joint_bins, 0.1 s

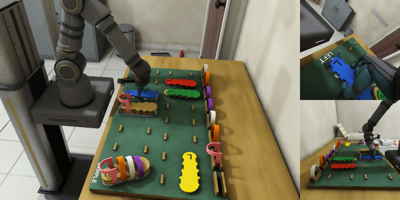R joints -5 8 -15 135 48 58 -132, 321 61 23, -4 1 -100, 1 100 1, 31, tips 13 9 91, 13 70 92, 5 37 61. Torso joints 460. Base. Camera 448 -791 650, -8 79 -61, 99 10 1

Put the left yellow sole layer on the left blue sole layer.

128 124 127 127 125 131 133 98 128 128 128 128 128 128 128 128 128 128 128 128 128
